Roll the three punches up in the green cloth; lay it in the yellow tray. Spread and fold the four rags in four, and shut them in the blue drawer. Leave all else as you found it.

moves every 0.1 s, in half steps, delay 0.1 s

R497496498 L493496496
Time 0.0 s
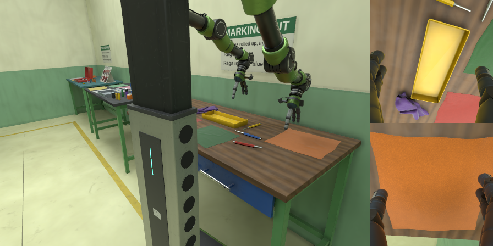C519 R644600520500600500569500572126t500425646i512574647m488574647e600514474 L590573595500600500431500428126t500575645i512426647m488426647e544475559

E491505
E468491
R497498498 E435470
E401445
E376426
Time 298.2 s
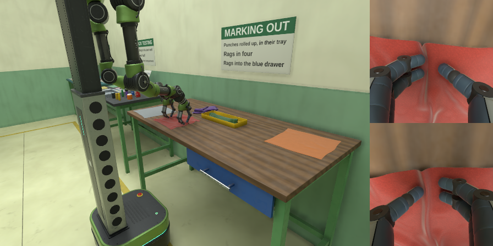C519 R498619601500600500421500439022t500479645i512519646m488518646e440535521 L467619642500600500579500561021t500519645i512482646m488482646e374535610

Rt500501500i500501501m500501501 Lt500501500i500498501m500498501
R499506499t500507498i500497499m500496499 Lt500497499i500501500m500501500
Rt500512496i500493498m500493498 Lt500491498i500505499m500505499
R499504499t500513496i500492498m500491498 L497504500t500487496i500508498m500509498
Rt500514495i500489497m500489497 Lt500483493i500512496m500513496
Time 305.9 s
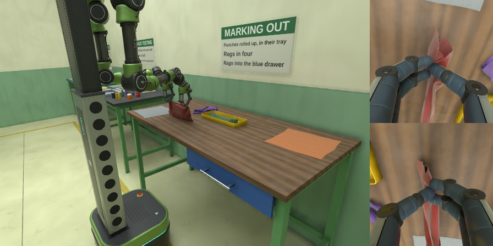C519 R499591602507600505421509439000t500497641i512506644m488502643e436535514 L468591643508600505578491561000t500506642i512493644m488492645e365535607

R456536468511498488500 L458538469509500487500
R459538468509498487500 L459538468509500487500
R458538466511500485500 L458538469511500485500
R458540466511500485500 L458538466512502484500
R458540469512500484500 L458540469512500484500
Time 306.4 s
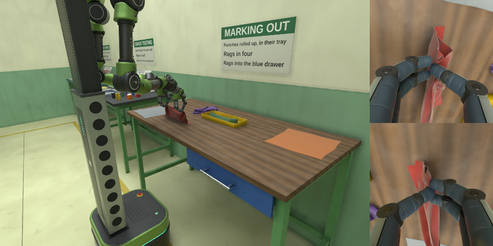C519 R492599596516598512423520440000t500497641i512506644m488502643e431532502 L460599637516598512577479560000t500506642i512493644m488493645e352533606

R458540469513500482500 L458542469512500484500
R459542471515500481500 L459544471513500482500
R460544469515500481500 L462544470515500481500
R462546470516500480500 L462546470515500478500
R462546470516500480500 L462546470516500477500
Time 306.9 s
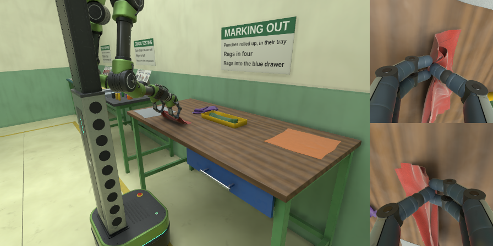C519 R484607590528594521426535443000t500497641i512506644m488502643e432529491 L453607631527594522574465558000t500506642i512493644m488493645e343530610

R461546472517500478500 L462546470516502477500
R464542475517498478500 L466542472516502477500
R468536479518498481500i500487494 L471536476513502480500
R477528484514498485500 L478528483511500483500
R484518491 L487518488
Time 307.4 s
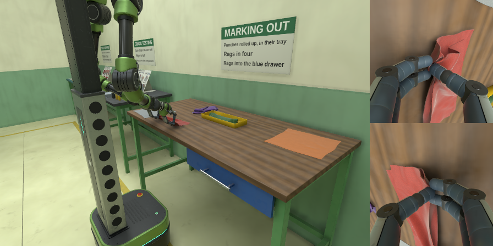C519 R477616585541586531432551447000t500497641i512506645m488502643e439528487 L446616626541586531568449553000t500506642i512493644m488493645e342529618

R493510496504500496500
L497502497501500499500
R499500499
hold
hold
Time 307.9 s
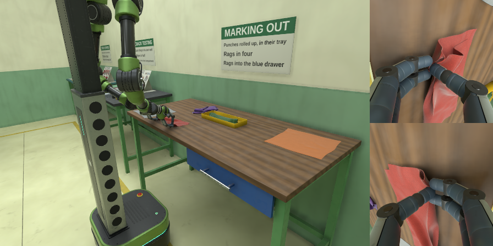C519 R476617584543584533434554448000t500497641i512506645m488502643e441528488 L445617625543584533566445552000t500506642i512493644m488493645e343530619

Lt500487493i500510495m500511495
R499498499t500507497i500492497m500495498 L499498499t500489495i500509497m500510496
R499496499t500497501i500500499m500504501 Lt500493497i500506498m500506498
R497496497t500489504i500507502m500511503 L497496497t500503501i500498501m500498500
R497494497t500486504i500510502m500512503 L497496497t500509503i500493502m500493502
Rm500509502 L497494497t500511503i500491502m500491502
R497494497t500492501i500507501m500507501 L497494497t500511503i500490502m500490502
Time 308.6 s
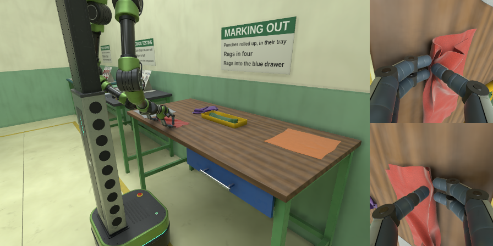C519 R476616584543584533434554448011t500485645i512514647m488513646e441528487 L445617625543584533566445552008t500513645i512488646m488488646e343529620

Rm500505500 L496494499t500505501i500494501m500495501
R494494497t500497500i500504500m500505500 L494494497t500504500i500495500m500495500
R493492496t500497500i500504500m500504500 L491492495t500503500
R488490492m500503500 L490490491i500497500
R485488489t500498500i500503500m500503500 L485488489t500503500i500497500m500497500
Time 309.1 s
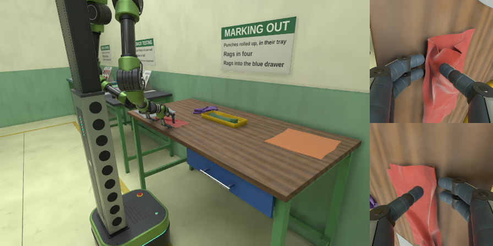C519 R475615583543584533434554448023t500479645i512520647m488519647e442528486 L444615624543584533566445552023t500520646i512481647m488481647e342529621

R482486487 L484488488
R482486487t500498500m500502500 L481486488t500502500i500498500m500498500
R484486488 L484488488
R485490489 L485488489
hold
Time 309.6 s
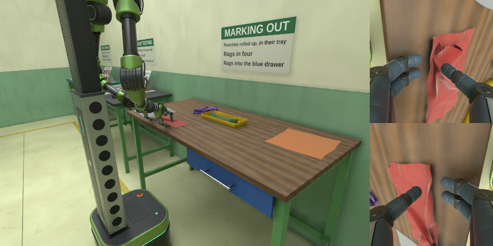C519 R472613581543584533434554448027t500477645i512521647m488522647e446526483 L440613621543584533566445551027t500523646i512478647m488478647e340528625

R494496495
hold
hold
hold
R500496503500504503500 L497496503497498500500
R502492507502510507500 L498492509496494502500
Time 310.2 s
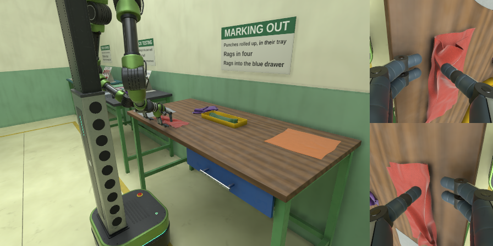C519 R471612580543584533434554448028t500477646i512521647m488522647e447526483 L440612621543584533566445552028t500523646i512478647m488478647e340527626

R503486511503518514500 L495486517489488503500
R505482515504526520500 L494480527483484506500
R505476518504532525500 L493476534479480508500
R505474521504536528500 L492472539478478509500
R505472521503538530500 L492472539478476509500
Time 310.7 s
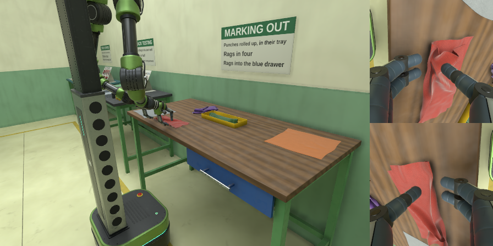C519 R472609583537588529421547460028t500477645i512521647m488522647e444527485 L439609625538588529563453562028t500523646i512478647m488478647e335526620

R505472521501538528500 L492470539478476509500
R507472522500540527500 L492472539479476511500
R507474522500540527500i500501500m500501500 L493472540479476511500t500501500m500499500
R507478525501542525500 L495476541482476511500
R507482528502542524500t500499500i500502500 L496480543483478509500i500499500
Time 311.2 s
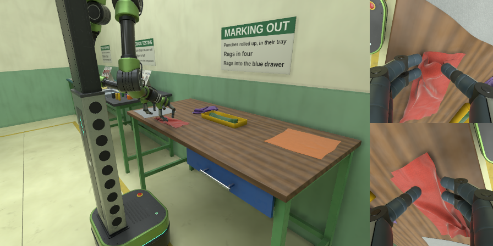C519 R473604587526594521406530484028t500477645i512522647m488522647e440530492 L437604633527594520554468578028t500523646i512478647m488478647e332526609

R505486529502542524500m500501500 L496486543486480509500m500499500
R507490531504542522500t500498500i500502500m500502500 L496490543488482510500t500501500i500498500m500499500
R506492532505544524500 L497492541489482509500
R506492532504544522500t500498500i500502500m500502500 L497492541489482509500t500502500m500499500
R506492532504544522500 L499492543489482509500i500499500m500499500
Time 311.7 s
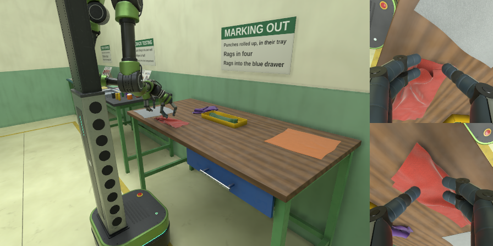C519 R474602593516597517402514513032t500475646i512524647m488524647e438533503 L436602641519597514544479587031t500524646i512476647m488477647e337528601

R506492532502544521500t500498500i500502500m500502500 L499494543489482509500i500499500m500498500
R506492532501544523500m500501500 L499494543489482509500m500499500
R507492534501546523500t500498500i500502500m500502500 L499494543489482509500t500501500i500499500m500498500
R507492534501546523500 L497492541491482510500i500499500m500499500
R506494532499546521500t500498500m500502500 L497492541491482510500t500501500i500498500m500499500
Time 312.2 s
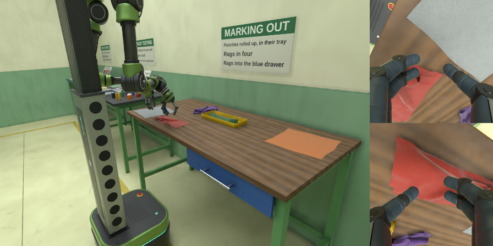C519 R475601599506599515410499543037t500472646i512526647m488526647e439535516 L435601650512599508534489593034t500526646i512475647m488475647e345530598

R506492532497544521500 L497492541491482510500
R506492532497544521500i500502500 L498492544491482510500t500501500m500499500
R506492532497544521500t500499500m500501500 L497492541492482509500
R505494529497542519500 L497492538493484510500
R504494522496534516500 L498494531495486509500
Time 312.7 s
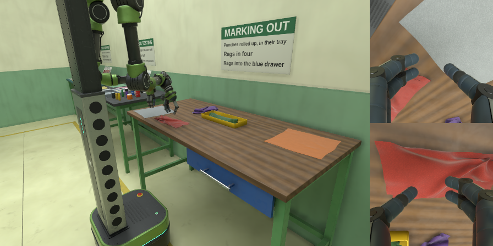C519 R476600606496599513428488568040t500471646i512528647m488528647e443535529 L435599658504600502522497597036t500527646i512474647m488474647e354533599

R502496515498526511500 L498496523496490507500
R500496508
R499498501499508504500
hold
R499498499
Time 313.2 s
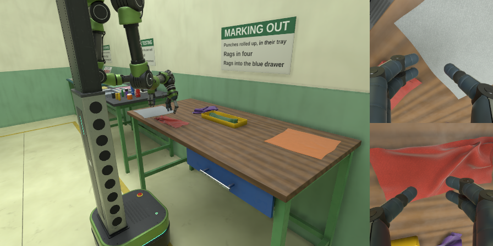C519 R476599609491599512439485578041t500470646i512529647m488528647e444534534 L434599662500600500517500599037t500527646i512474647m488474647e358533600

hold
hold
hold
R501500496 L505504488500506500500t500502500i500498500m500498500
R501500493501500501500 L515508475500514500500t500503500i500497500m500497500
R505500488504500501500 L525516458500526500500t500504500i500496500m500496500
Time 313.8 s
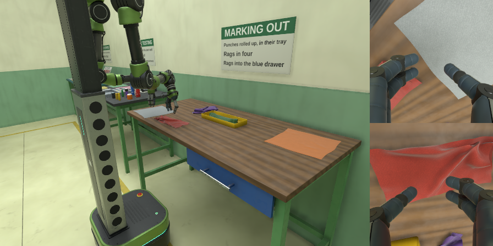C519 R476599609491599512440485578041t500470646i512529647m488528647e444534534 L435599661500600500518500598038t500528646i512473647m488473647e358533600

R508498486506500503500 L533524443500536500500
R511498483506500503500 L538528435501542499500t500504500i500496500m500496500
R511498483504500504500 L542530430501546499500
R511500483504500504500 L544530429501546499500t500505500i500495500m500495500
R511500483504500504500 L544530429499546499500t500503500i500497500m500497500
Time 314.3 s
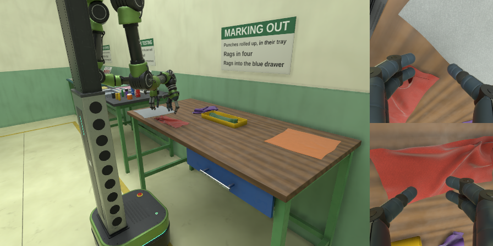C519 R478599606489598515440481578041t500470646i512529647m488528647e444535530 L442604650500600500543499590048t500533646i512468647m488468647e356533603

R511500483506500503500 L542530430499546499500t500505500i500495500m500495500
R511500483506500503500 L541530432499544499500
R509498484506500503500 L537530439500540500500t500504500i500496500m500496500
R507498487504500504500 L530528449500534500500
L518528465
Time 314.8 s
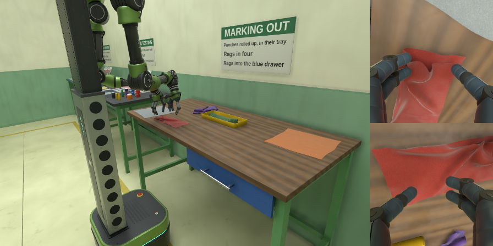C519 R480599603486597519441477577041t500470646i512529647m488528647e443535527 L451611638500600501568500574059t500539646i512462647m488462647e357534606

R501500496 L510528480499512499500
L502528491
L500528497
L499524499
L499518499
